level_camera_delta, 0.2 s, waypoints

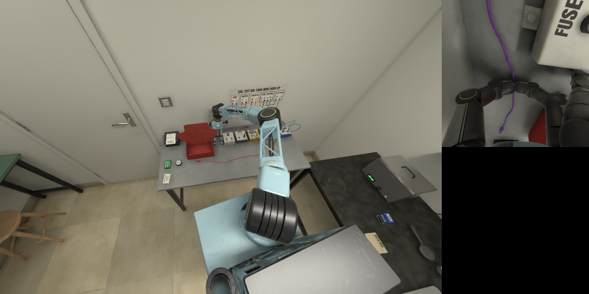R -52 1015 893, -13 99 -6, 26 -3 -97, 0, tips 0 -12 159, 30 113 166, 0 6 161, -30 106 171. Camera 1025, 0 80 60, 100 0 0

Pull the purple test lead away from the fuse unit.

R511496504503511494500t500516489i500492505m500474480r500492505
